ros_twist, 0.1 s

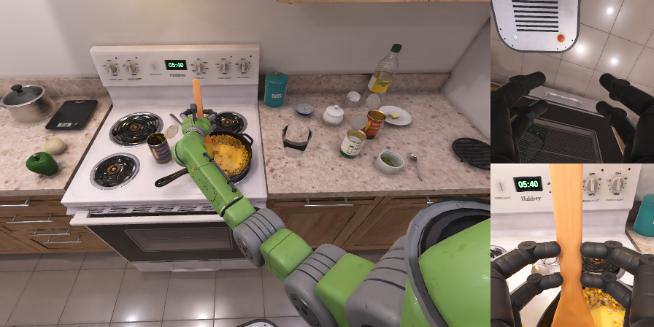R 807 -77 1099, 93 -28 -26, -29 -96 -1, 18, tips 19 -18 130, 18 16 129, -18 16 129, -18 -18 130. L 167 193 825, 0 0 -100, 0 100 0, 59, tips 18 38 147, 18 -38 147, -18 -38 147, -18 38 147. Base. Head -18 50. Camera 106 -22 1639, 61 -20 -77, -31 -95 0

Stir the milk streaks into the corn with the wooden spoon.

right_twist: {linear: {x: -0.209, y: -0.061, z: 0.001}, angular: {x: 0.00, y: 0.00, z: 0.00}}
right_gripper: {position: 0.003}
right_thumb: {thumb_x: 0.000, thumb_y: 0.000, thumb_z: 0.000}
right_index: {index_x: 0.000, index_y: 0.000, index_z: 0.000}
right_middle: {middle_x: 0.000, middle_y: 0.000, middle_z: 0.000}
right_ring: {ring_x: 0.000, ring_y: 0.000, ring_z: 0.000}
left_twist: {linear: {x: 0.000, y: 0.000, z: 0.000}, angular: {x: 0.00, y: 0.00, z: 0.00}}
left_gripper: {position: 0.060}
left_thumb: {thumb_x: 0.000, thumb_y: 0.000, thumb_z: 0.000}
left_index: {index_x: 0.000, index_y: 0.000, index_z: 0.000}
left_middle: {middle_x: 0.000, middle_y: 0.000, middle_z: 0.000}
left_ring: {ring_x: 0.000, ring_y: 0.000, ring_z: 0.000}
cmd_vel: {linear: {x: 0.000, y: 0.000}, angular: {z: 0.00}}
head: {pan: 0.00, tilt: 0.00}
